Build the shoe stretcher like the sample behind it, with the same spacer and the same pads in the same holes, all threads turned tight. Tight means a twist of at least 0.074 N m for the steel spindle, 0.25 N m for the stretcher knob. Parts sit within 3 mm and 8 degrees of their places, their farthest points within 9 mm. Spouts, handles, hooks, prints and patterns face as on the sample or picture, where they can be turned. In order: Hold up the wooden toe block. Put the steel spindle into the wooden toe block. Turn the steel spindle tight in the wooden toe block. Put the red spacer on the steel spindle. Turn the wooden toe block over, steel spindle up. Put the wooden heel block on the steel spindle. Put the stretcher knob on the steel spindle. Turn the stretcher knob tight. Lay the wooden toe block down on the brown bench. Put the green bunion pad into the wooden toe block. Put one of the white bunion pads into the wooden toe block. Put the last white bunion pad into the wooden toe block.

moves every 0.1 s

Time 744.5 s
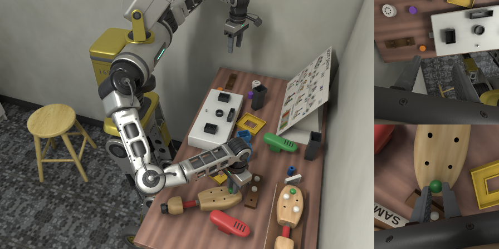C545 R540745416500600500444500583018e474691389 L550683551500600500435500424050e520644615

R500510500
R500511500
R500515500
R500519500
R499518500
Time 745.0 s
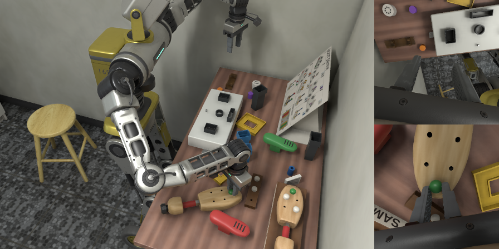C545 R541747416500600500445500583018e474692389 L549683551500600500435500424050e520644615

hold
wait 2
R499519501
R499521501
hold
R499520501
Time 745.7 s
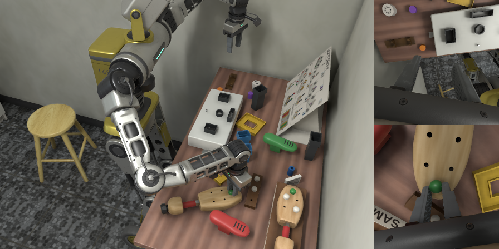C545 R541747416500600499444501583018e474692389 L549683551500600500435500424050e520644615

hold
hold
R499510501
R499502501501500500512
R499500501
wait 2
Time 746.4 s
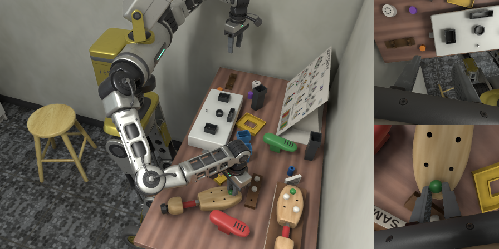C545 R540747416500600500444500583018e473692389 L550683551500600500435500424050e520644615

hold
hold
R500499500
R498494499
R496490497
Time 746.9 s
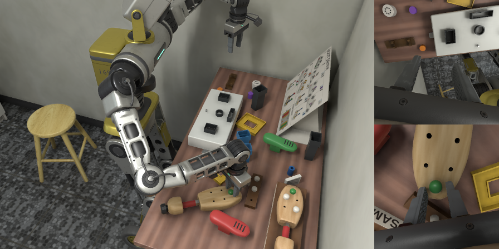C545 R540746416500600500444500583030e473692388 L550683551500600500435500424050e520644615

R497492497
hold
hold
R500501500500500500470
hold
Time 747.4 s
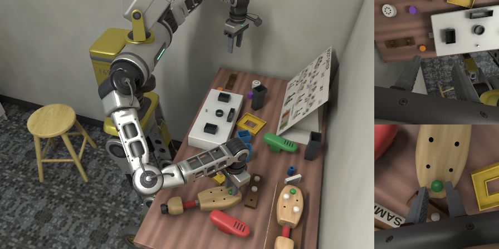C545 R539744415500600500444500583013e472691388 L550683551500600500435500424050e520644615

hold
hold
hold
R500504500
R500507500
R500509500
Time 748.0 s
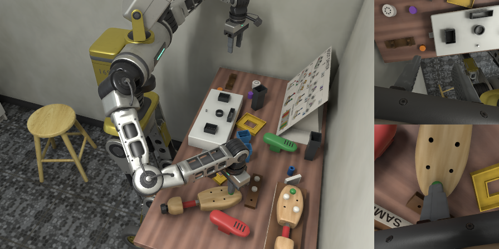C545 R539745415500600500444500583000e472691388 L550683551500600500435500424050e520644615

R500512500
R500515500
R500519500
hold
hold
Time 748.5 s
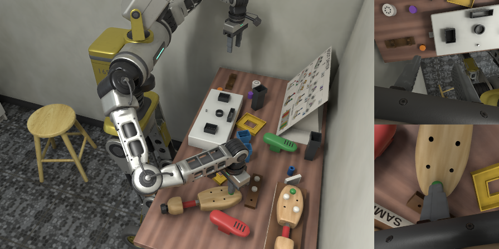C545 R539745415501600500445501583000e472691388 L549683551500600500435500424050e520644615

hold
R499521500
R499523500
R499523501
hold
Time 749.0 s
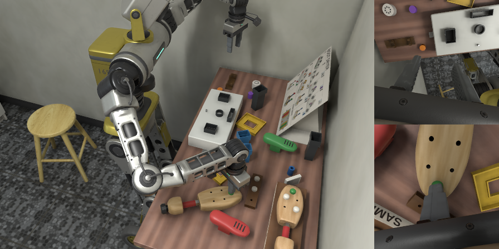C545 R539746415501600500445501583000e472691388 L549683552500600500435500424050e520644615

hold
R499524501
R499526500
hold
hold
hold
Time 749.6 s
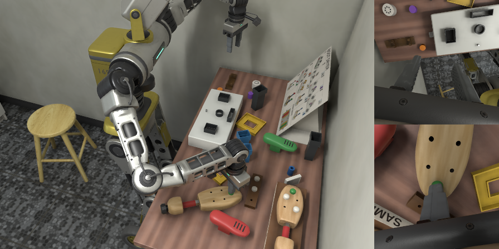C545 R539746415501600500445501583000e472692388 L549683552500600500435500424050e520644615

R499512501
R499498501
R500485500
R505474502500500499530
R521478507500501500500
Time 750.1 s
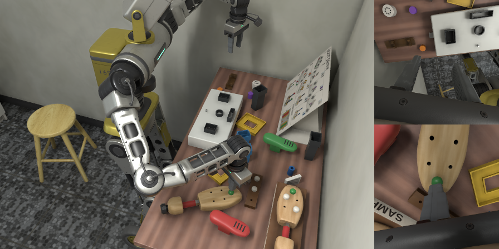C545 R540740416500600500445500583000e474690387 L550683551500600500435500424050e520644615

R538489512500501500500
R545503514500502500500
R542513514
R530519510
R518519505
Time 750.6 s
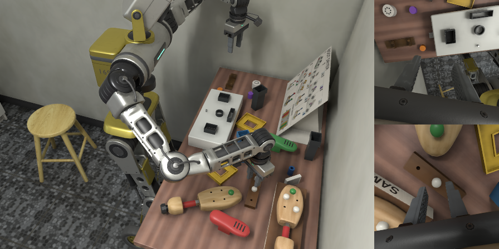C545 R560742423500600501447499585030e492690400 L550683551500600500435500424050e520644615

R508512502
hold
R500501500
R500501499500501500500
hold
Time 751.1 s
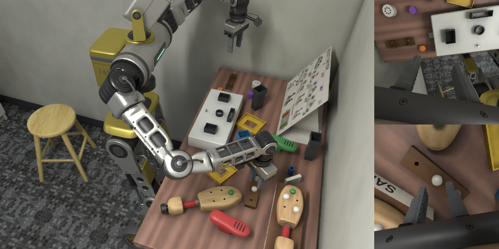C545 R562745423500600500447500585030e493690401 L550683551500600500435500424050e520644615

hold
R500510501
R500520501
R500523501
R500520501
